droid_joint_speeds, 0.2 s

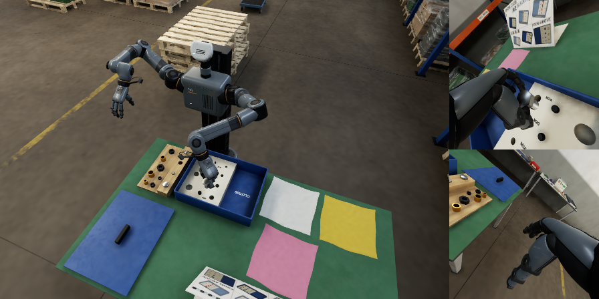R joints 80 129 -63 123 -71 63 -162, 429 -331 1059, 0 0 -100, 100 0 0, 96, tips 17 -13 122, 29 106 123, 6 107 125, -18 107 121. L joints 103 68 -98 100 75 -92 113, 646 289 983, 1 0 -100, -46 -89 0, 18, tips 17 -22 108, 26 -68 109, 6 -45 63, -14 -42 56. Torso joints 535. Base. Camera 1229 587 1985, -61 -23 -76, -38 92 3

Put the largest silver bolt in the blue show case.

[0.00, 0.00, 0.00, 0.00, 0.00, 0.00, 0.00, 0.00, 0.000, 0.000, 0.000, 0.000, 0.000, 0.000, 0.000, 0.000, 0.000, 0.000, 0.000, 0.000, -0.08, -0.07, -0.10, -0.39, 0.01, 0.11, -0.11, 0.97, 0.000, 0.000, 0.000, 0.000, 0.000, 0.000, 0.000, 0.000, 0.000, 0.000, 0.000, 0.000, 0.000, 0.000, 0.000, 0.00]
